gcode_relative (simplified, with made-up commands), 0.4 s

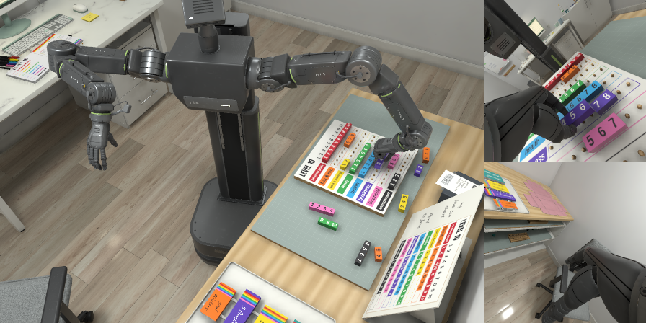R 420 -258 1083, 0 0 -100, 100 0 0, 81, tips 13 -10 103, 18 89 104, 3 90 105, -11 90 102, -24 88 86. L 127 612 890, 0 0 -100, 36 93 0, 7, tips 13 -25 104, 13 -54 105, 5 -36 59, -8 -30 53, -17 -33 47. Base. Camera 1250 436 2099, -64 -19 -75, -21 97 -8

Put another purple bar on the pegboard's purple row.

T2 G91 G1 X2.8 Y-1.8 Z-1.7 A0.0 B0.0 C0.0 S0.0
